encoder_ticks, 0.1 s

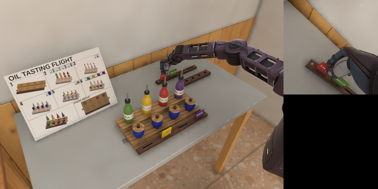R joints 88 41 -117 47 81 -39 46, 660 -399 60, 0 0 -100, 90 -45 0, 0, tips 13 31 104, 19 43 105, 4 44 104, -8 33 50, -18 33 45. Torso joints 674. Base. Camera 261 514 766, 39 -64 -66, -86 -52 0
3051,2519,721,2580,2971,1607,2568,0,13,31,104,19,43,105,4,44,104,-8,33,50,-18,33,45,674,0,0,2048

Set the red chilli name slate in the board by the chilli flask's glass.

3069,2527,722,2599,2966,1590,2571,0,14,44,99,18,36,103,4,38,102,-8,34,48,-18,34,44,674,0,0,2048
